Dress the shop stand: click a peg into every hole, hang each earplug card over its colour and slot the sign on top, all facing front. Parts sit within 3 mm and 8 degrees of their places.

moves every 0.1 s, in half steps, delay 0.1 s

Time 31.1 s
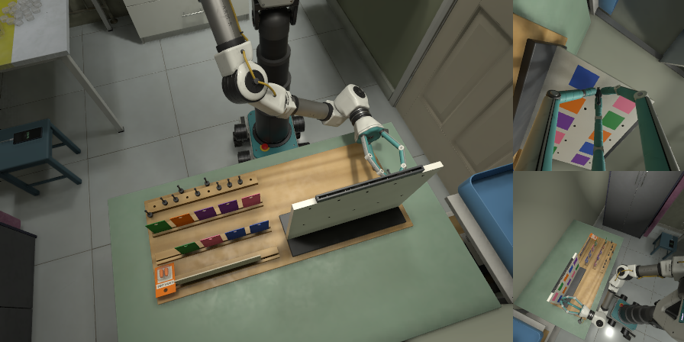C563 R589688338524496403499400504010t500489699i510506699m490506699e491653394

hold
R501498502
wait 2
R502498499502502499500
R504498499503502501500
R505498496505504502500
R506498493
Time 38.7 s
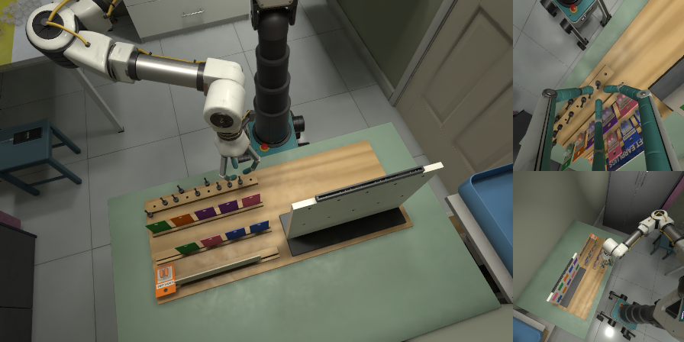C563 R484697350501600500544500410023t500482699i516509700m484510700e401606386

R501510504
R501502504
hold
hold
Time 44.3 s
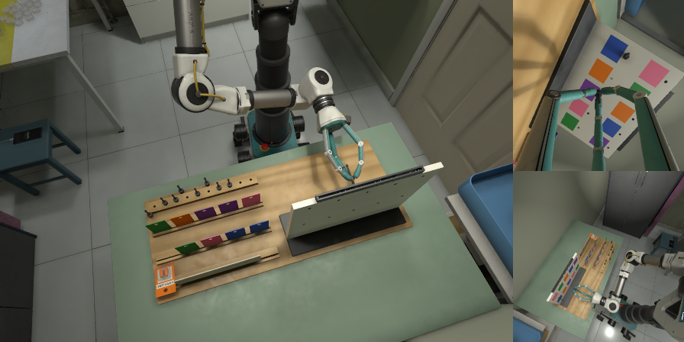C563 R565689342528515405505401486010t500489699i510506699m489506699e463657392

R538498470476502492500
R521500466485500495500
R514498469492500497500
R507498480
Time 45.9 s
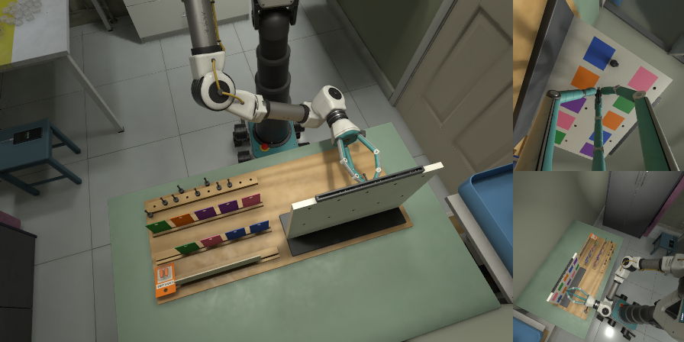C563 R572688334527500404500400500010t500489699i510505699m490506699e470656392

R507498484496498500500
R506500487
R505498492
R505498492
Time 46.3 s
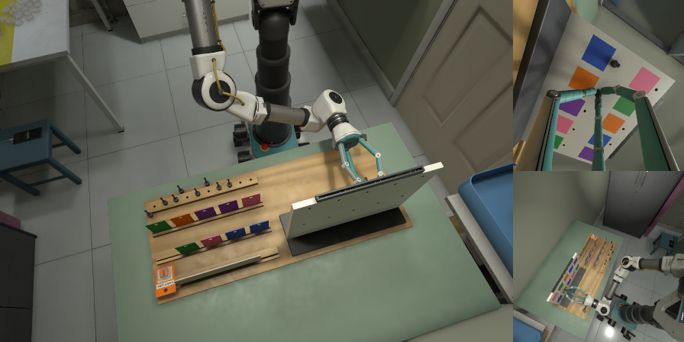C563 R573688332528498404499400502010t500489699i510505699m490506699e471656391

R505498492
R505500492
R504500494
R503498497
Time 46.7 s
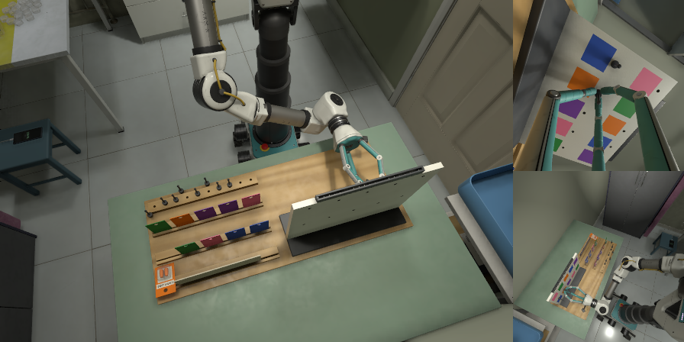C563 R574688330528498404499400502010t500489699i510505699m490506699e471656391

Ri486493494m513492495
hold
hold
R502498495
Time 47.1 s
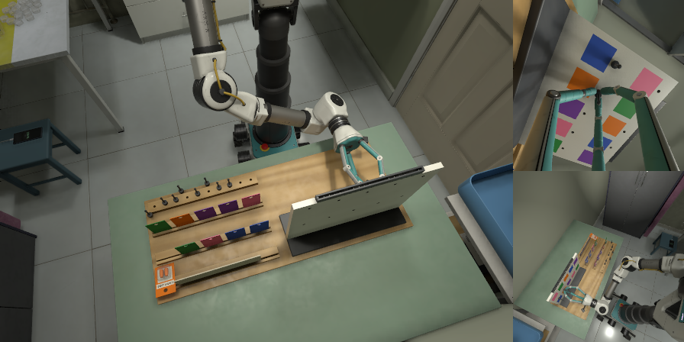C563 R574688330528498404499400502010t500489699i509506699m489506699e471655391

R505498490
R506498487
R506498487
R504496488
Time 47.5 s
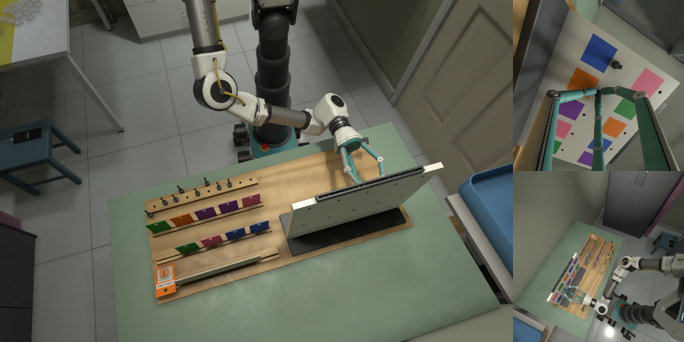C563 R574688329528498404499400502010t500489699i509506699m489506699e472655391

hold
R503498492
R503498497t500509497i488491495m514493495
R501498502
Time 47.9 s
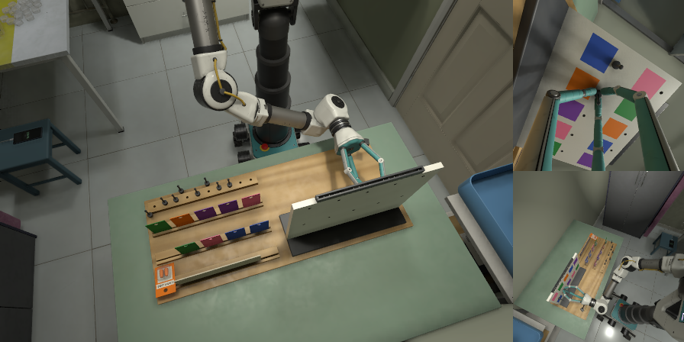C563 R574688328528498404499400502010t500489699i509506699m489505699e472655391

R500498504e498494494
hold
R501498504
hold
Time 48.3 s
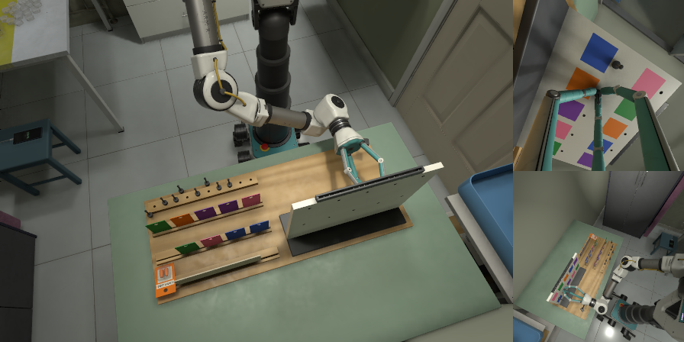C563 R574688328528498404499400502010t500489699i509505699m489506699e472655390

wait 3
R504498499
R503498492
hold
hold
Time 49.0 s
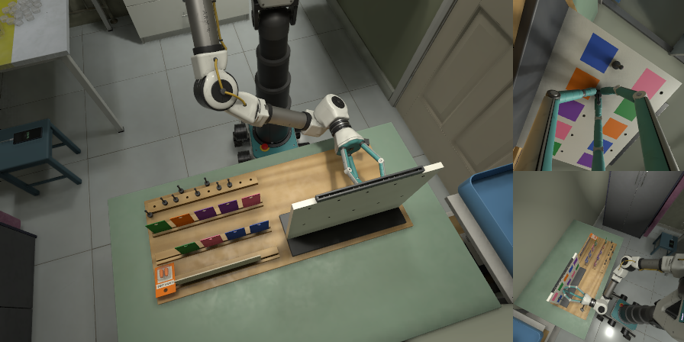C563 R574688328528498404499400502010t500489699i509505699m489506699e472654390

R503498497
R503496501
R501496504
R501498504
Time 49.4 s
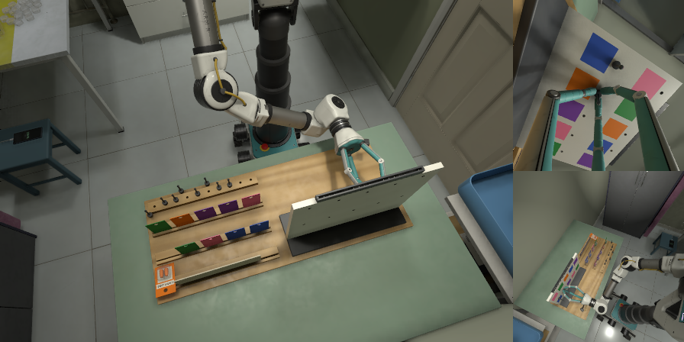C563 R574688328528498404499400502010t500489699i509505699m489506699e472655390

R501498504
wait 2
R501498504t500505499i493496498m508496498
Rt500501500i500500501m501500500
Rt500499500i501500500m499500500
Rt500499499i501501499m499501499
Rt500498499i502501499m498501499
Rt500497500i502501500m498501500
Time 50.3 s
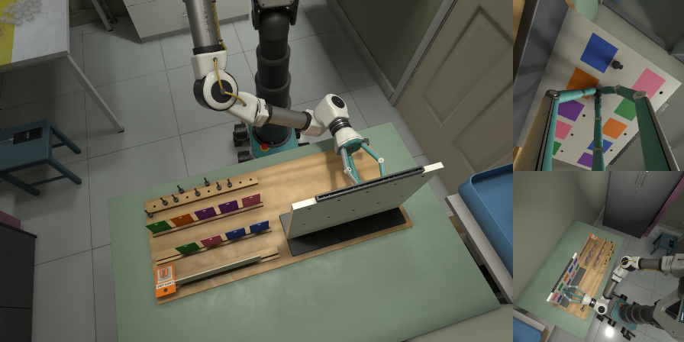C563 R574688328528498404499400502015t500486698i511506699m487507699e472655390

Rt500497500i503501500m497502500
Ri504502500
Rt500498500i503502500
Rt500498501
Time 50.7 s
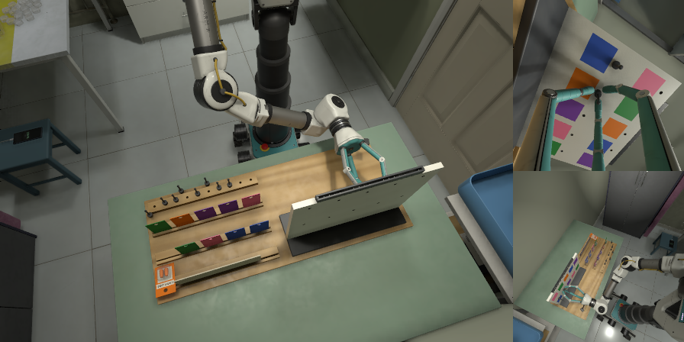C563 R574688328528498404499400502023t500482699i516509699m484509699e472655390

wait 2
R498498511
R494498524
R489498545
R486498559503500501500
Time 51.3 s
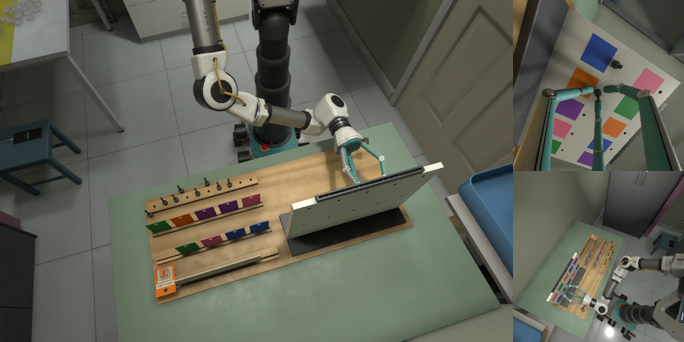C563 R574688330528498404499400502024t500481700i516509699m484509699e471656391

R484496564510498503500e475508507
R479494557516498507500e466502500
R464494540523498508500e448494492
R445494525528498511500e428488487
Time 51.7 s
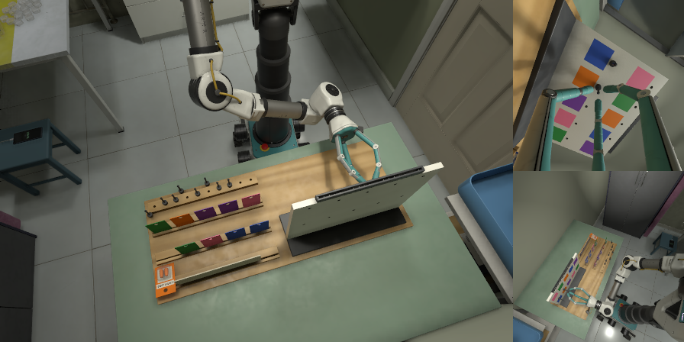C563 R570688340529505404502400496024t500481700i516509699m484509699e465657392

R422492515535498512500e404478483
R407492510538496515500e388470483
R398490507543496518500e380460484
R393490505543496518500e381454486
